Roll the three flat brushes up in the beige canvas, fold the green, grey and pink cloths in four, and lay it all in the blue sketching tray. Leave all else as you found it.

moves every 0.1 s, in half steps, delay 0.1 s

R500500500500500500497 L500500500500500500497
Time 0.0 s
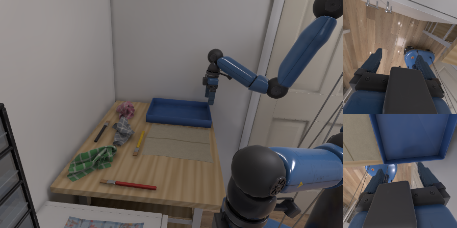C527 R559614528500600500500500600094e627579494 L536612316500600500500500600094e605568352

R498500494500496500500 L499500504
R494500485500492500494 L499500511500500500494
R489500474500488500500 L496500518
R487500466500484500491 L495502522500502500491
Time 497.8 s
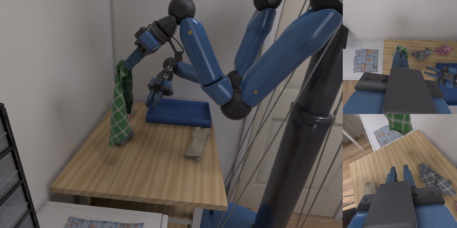C527 R485599466466558426409500542022e584578511 L469547425433574509520506598002e556567411

R502506499498502501500 L501510504517478493500
R501508498498502501500 L499510504517478493500
R501508498498502501500 L499512504519476493500
R501508498 L501512502519474493500
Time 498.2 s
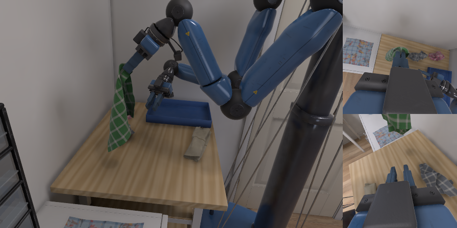C527 R486601466465557425409500543022e585578511 L469549426435576508503492600002e556567412

R501510498 L501512502519474493500
R503510497499502502500 L501512504519472493500
R503508497 L501512504521472492500
R501508498498502501500 L501512504521472492500
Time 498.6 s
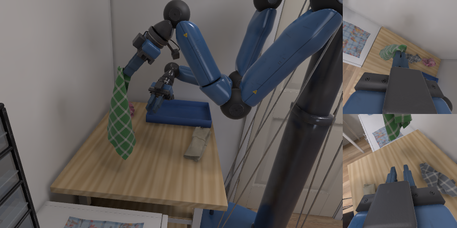C527 R486603465464556425410500544022e587578511 L469552427438578506482478596002e556567412

R501508498 L501512504520472491500
R503508495500502500500 L501512504520472491500
R503508495 L499512504521472492500
R501508498498502501500 L501512504521472492500
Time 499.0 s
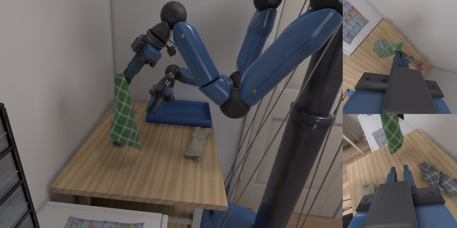C527 R486605464463555426411500545022e588578511 L469555428442581506460465585002e555567413

R501508498 L501512504519474493500
R503508497498502501500 L501510504519474493500
R503508497 L502510506519474493500
R503508497 L501510504519474493500
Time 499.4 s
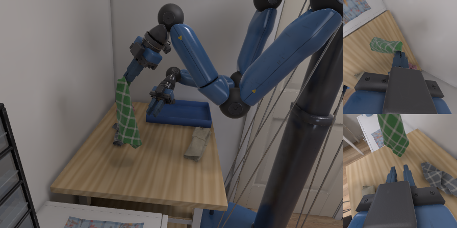C527 R487607464462554425411501546022e589578511 L469558429445583507442456569002e555567413

R501506496501502502500 L501510504517476493500
R501506496 L501510504517478493500
R501506498498502501500 L501510504515480494500
R501506498 L501508502513480495500
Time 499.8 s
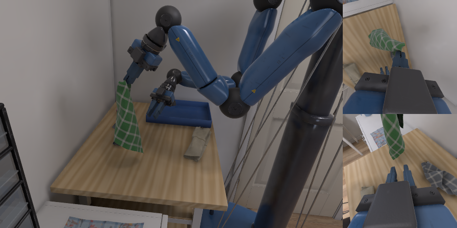C527 R487609463460554426412500547022e590579510 L469560430448585508429451551002e555567413

R502504499 L501508502513482495500
R502504499 L499506504511484495500
R501504498 L501504502510486497500
L501504502510490497500
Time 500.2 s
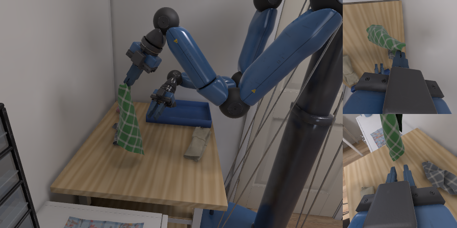C527 R487610463460553425412500547022e591579510 L469562430450586509421450536002e555566413

R500502500 L501504502508492498500
R500502500 L500502500504494499500
L500500500502496499500
hold
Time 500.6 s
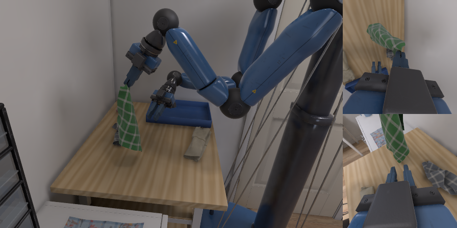C527 R487610463460553425412500547022e591579510 L469563431450586511419450530002e555567412

hold
L502500499
hold
hold
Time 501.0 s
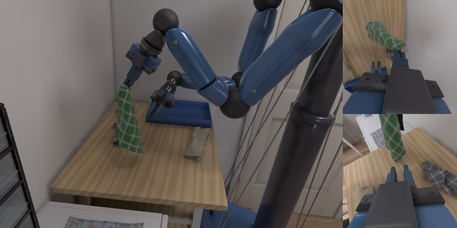C527 R487610463460553425412500547022e591579510 L469563431450586510419450529002e555567412

hold
R502500499
L501498502
hold
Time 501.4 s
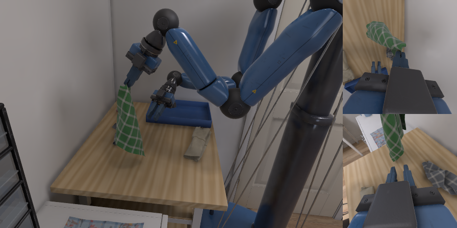C527 R487610463460553425412500547022e591579510 L469563431450586510419450529002e555567412

hold
hold
hold
hold
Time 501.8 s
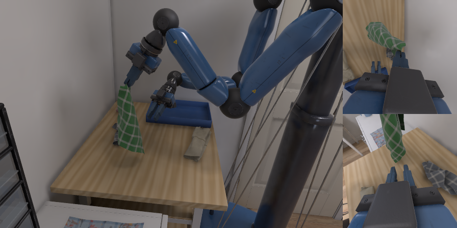C527 R487610462460553425412500547022e591579510 L469563431450586510419450529002e555567413

hold
hold
hold
hold
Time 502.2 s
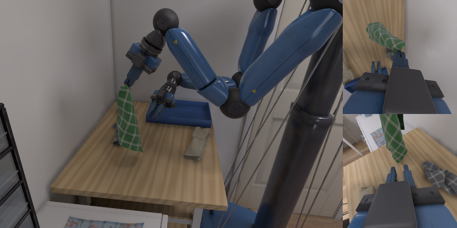C527 R487610462460553425412500547022e591579510 L469563431450586510419450529002e555567413

hold
hold
hold
hold
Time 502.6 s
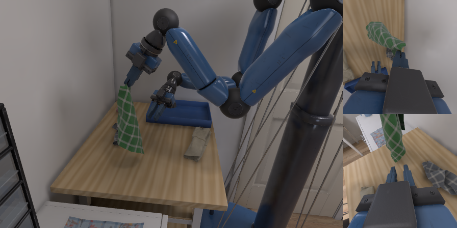C527 R487610462460553425412500547022e591579510 L469563431450586510419450529002e555567413

hold
hold
hold
hold
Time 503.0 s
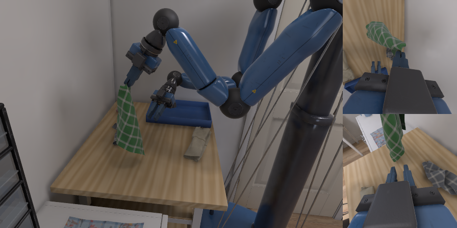C527 R487610462460553425412500547022e591579510 L469563431450586510419450529002e555567413

hold
hold
hold
hold
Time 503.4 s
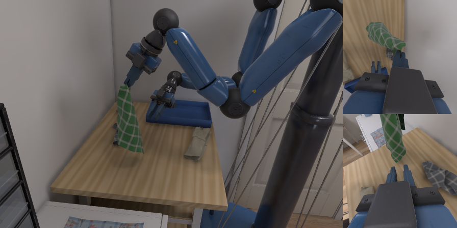C527 R487610462460553425412500547022e591579510 L469563431450586510419450529002e555567413

hold
hold
hold
R495498495498498501500 L504498501498504501500
R489498490496496501500 L508498500496508501500
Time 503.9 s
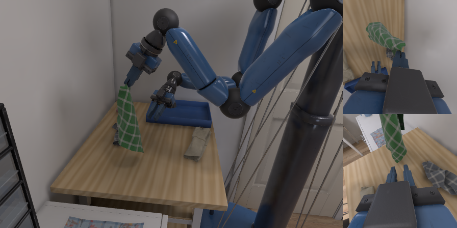C527 R487610462460553425412500547022e591579510 L469563431450586510419450530002e555567413

R486496485497492503500 L513500501493512504500
R483496482495490503497 L515500502491516504500
R480494480494490502500 L518500504489520505500
R478494479494488502500 L520500505487522505500
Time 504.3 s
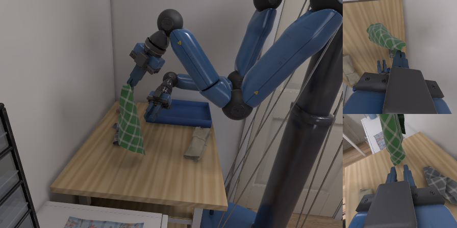C527 R484610459464550421409500542022e586578510 L472563431449586511424450541002e557568412

R475494477493486504500 L520500505487522505500
R475494477493486504500 L521500503487522505500
R477494477494488502500 L519500503487522507500
R480494478494488502500 L519500503487522507500
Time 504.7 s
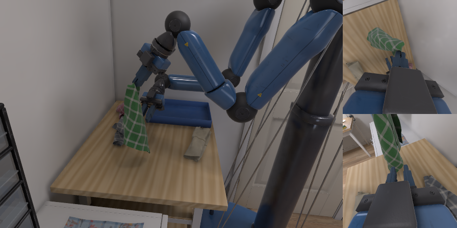C527 R479608454471545415405501532022e576576509 L476563432447584511435451558002e561570412

R483496482494490502500 L518500504489520505500
R484496486496492501497 L514498505491516504500
R489496490497494503500 L511500503492512502500
R492498494499496502500 L507500502496508501500
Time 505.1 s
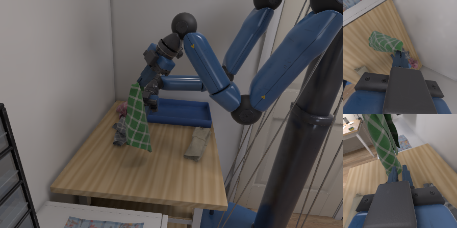C527 R475608450477541412403501525016e568573508 L480563433445583512446454570002e565572412

R497500497500498500500
hold
hold
hold
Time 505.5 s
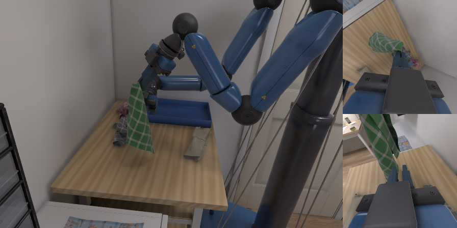C527 R474608449478541411403500524016e566572508 L480563433445583512447455572002e566572412

hold
hold
hold
hold
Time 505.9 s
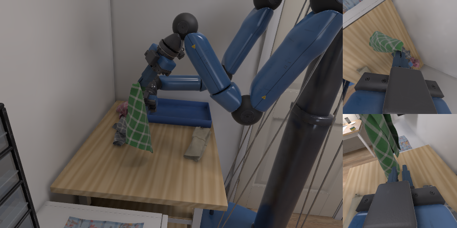C527 R474608449478541411403500524016e566572508 L480563433445583512447455572002e566572412

hold
hold
hold
hold
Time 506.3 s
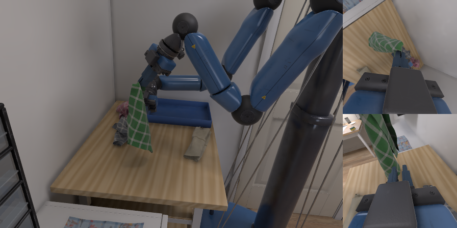C527 R474608449478541411403500524016e566572508 L480563433445583512447455572002e566572412

hold
hold
hold
hold
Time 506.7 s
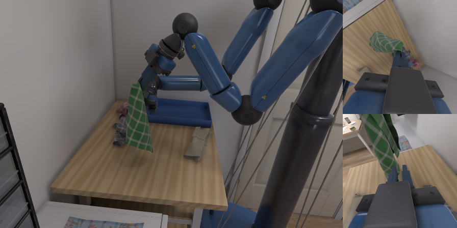C527 R474608449478541411403500524016e566572508 L480563433445583512447455572002e566572412

hold
hold
hold
R496498491500494500500
R489498482500490500500
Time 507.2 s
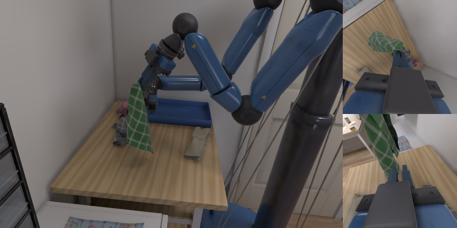C527 R474608449478541411403500524016e566572508 L480563433445583512447455572002e566572412

R485498473500486500500
R484500469500484500500
R483498465500484500500
R484498463500486500500
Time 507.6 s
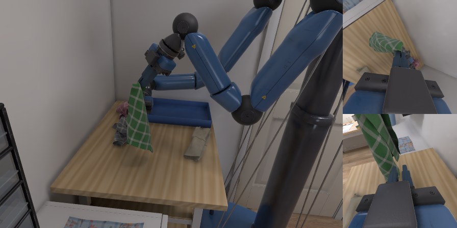C527 R471607444487541409401500514016e556568506 L480563433445583512447455572002e566572412

R486498462500488500500 L502498499
R491500465500492500500
R495500466
R498500468
